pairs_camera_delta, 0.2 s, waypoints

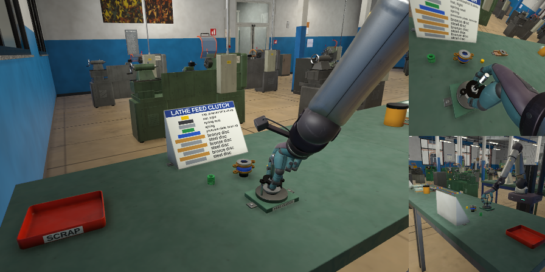R 183 114 681, -21 88 41, 20 -37 90, 44, tips 15 16 124, 24 75 125, 7 75 125, -10 41 57, -21 41 53. Base. Camera 395, -3 -95 -32

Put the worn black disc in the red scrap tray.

position x=+1 y=-1 z=+0 rotation rx=-1.2 ry=+1.0 rz=-2.9 grip=-15 thumb thumb_x=+1 thumb_y=+21 thumb_z=-4 index index_x=-1 index_y=-11 index_z=-2 middle middle_x=+0 middle_y=-10 middle_z=-3 ring ring_x=+0 ring_y=+1 ring_z=-1 little little_x=+0 little_y=+1 little_z=-2 | base forward=+0 left=+0 turn_left=+0.0
